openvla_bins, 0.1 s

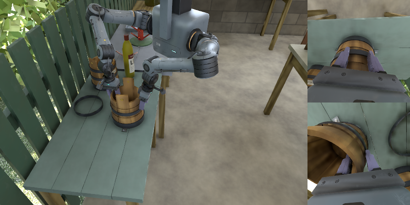R -234 -35 1291, 14 77 62, -93 -11 34, 42. L -59 9 1250, -20 69 70, -33 62 -71, 55. Base. Camera 970, -1 -75 -66

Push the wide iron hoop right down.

129 130 131 129 129 127 114 129 130 130 129 129 127 150 128 128 128
